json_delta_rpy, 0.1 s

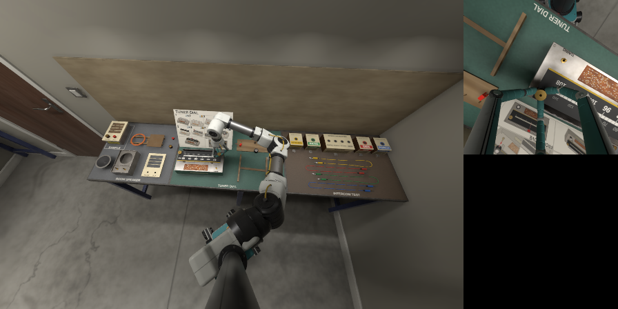R 503 -260 115, 0 1 -100, 63 78 0, 19, tips 0 -16 198, 13 9 199, -14 7 199. Base. Head -35 62. Camera 35 -46 1079, 38 -26 -89, -57 -82 0

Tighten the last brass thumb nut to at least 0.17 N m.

{"arm": {"position": {"x": 0.2, "y": 0.3, "z": -0.3}, "rotation": {"roll": -0.1, "pitch": -0.2, "yaw": 11.7}, "grip": 0.12, "thumb": {"thumb_x": 0.0, "thumb_y": -1.8, "thumb_z": 0.1}, "index": {"index_x": 1.6, "index_y": 1.0, "index_z": 0.1}, "middle": {"middle_x": -1.5, "middle_y": 0.8, "middle_z": 0.1}}}
